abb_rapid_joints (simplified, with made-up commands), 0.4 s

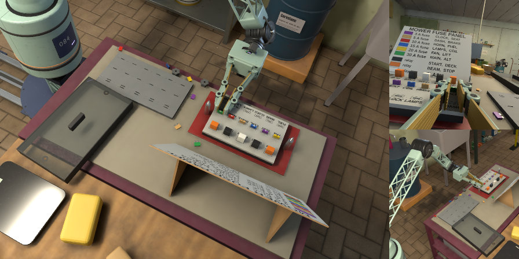R joints -14 62 83 -76 93 -33, 905 -117 924, 2 -100 -8, -100 -2 0, 17. Torso joints 26. Base. Camera 1022 -716 1800, -16 47 -87, 89 44 8
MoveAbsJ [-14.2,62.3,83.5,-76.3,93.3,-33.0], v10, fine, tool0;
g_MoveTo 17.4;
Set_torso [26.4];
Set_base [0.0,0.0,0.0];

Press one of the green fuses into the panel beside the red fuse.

MoveAbsJ [-14.1,61.7,83.8,-75.7,92.4,-33.7], v10, fine, tool0;
g_MoveTo 32.4;
Set_base [0.1,0.0,0.0];
